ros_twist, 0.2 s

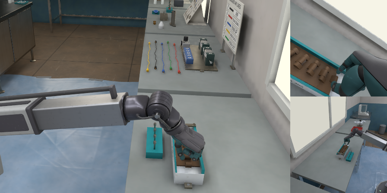R 339 -774 961, 11 10 -99, 43 -90 -4, 6, tips 15 29 122, 15 68 123, 6 33 80, -8 29 73, -17 31 64. Base. Camera -461 -1048 1583, 78 44 -44, 50 -86 4

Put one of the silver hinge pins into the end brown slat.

twist: {linear: {x: 0.077, y: 0.105, z: 0.084}, angular: {x: -0.07, y: 0.33, z: -0.34}}
gripper: {position: 0.002}
thumb: {thumb_x: 0.002, thumb_y: 0.013, thumb_z: -0.002}
index: {index_x: 0.000, index_y: -0.011, index_z: 0.001}
middle: {middle_x: 0.004, middle_y: -0.003, middle_z: -0.005}
ring: {ring_x: -0.002, ring_y: 0.001, ring_z: -0.006}
little: {little_x: 0.000, little_y: 0.000, little_z: 0.000}
cmd_vel: {linear: {x: 0.000, y: 0.000}, angular: {z: 0.00}}
